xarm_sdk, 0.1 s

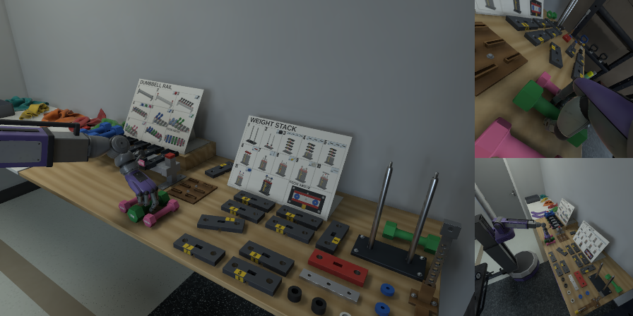R 554 -322 24, 0 0 -100, -10 -100 0, 19, tips 15 30 122, 23 63 123, 6 64 122, -8 30 72, -16 30 62. Base. Camera -130 -1003 630, 81 41 -41, 46 -89 2
arm.set_servo_cartesian([554.0, -321.8, 24.4, 179.8, -0.1, -5.5])
arm.set_gripper_position(173)
arm.move_thumb(14.8, 29.6, 121.6)
arm.move_index(23.5, 63.5, 122.9)
arm.move_middle(6.1, 63.6, 122.4)
arm.move_ring(-8.3, 29.7, 71.9)
arm.move_little(-16.3, 30.3, 62.2)
base.move(0.0, 0.0, 0.0)

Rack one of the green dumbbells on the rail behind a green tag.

arm.set_servo_cartesian([553.8, -321.7, 25.2, 179.8, -0.1, -5.5])
arm.set_gripper_position(38)
arm.move_thumb(17.0, 49.1, 114.2)
arm.move_index(22.0, 52.3, 120.0)
arm.move_middle(5.7, 54.6, 118.7)
arm.move_ring(-8.3, 29.0, 68.8)
arm.move_little(-15.9, 29.7, 59.5)
base.move(0.0, -0.1, 0.0)
